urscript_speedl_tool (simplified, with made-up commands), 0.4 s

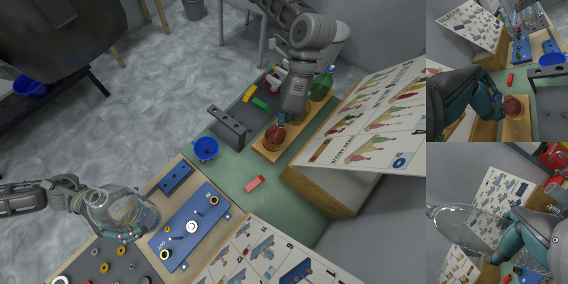R -226 471 49, 96 -9 26, 27 7 -96, 74, tips 12 3 124, 21 92 125, 4 92 125, -12 95 122. L 150 519 309, -1 100 1, 23 -1 97, 13, tips 17 -25 107, 18 -60 108, 7 -45 64, -10 -42 57. Base. Camera 710, -8 91 41, 100 9 0

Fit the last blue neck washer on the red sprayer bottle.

right: speedl(in_tool([0.000, 0.000, 0.000, 0.00, 0.00, 0.00]), a=5)
right: rq_move(99)
right: set_thumb([0.000, 0.000, 0.000])
right: set_index([0.000, 0.000, 0.000])
right: set_middle([0.000, 0.000, 0.000])
right: set_ring([0.000, 0.000, 0.000])
left: speedl(in_tool([-0.012, -0.012, 0.006, 0.00, 0.01, -0.07]), a=5)
left: rq_move(255)
left: set_thumb([0.000, 0.000, 0.000])
left: set_index([0.000, 0.000, 0.000])
left: set_middle([0.000, 0.000, 0.000])
left: set_ring([0.000, 0.000, 0.000])
set_base([0.000, 0.000, 0.000])
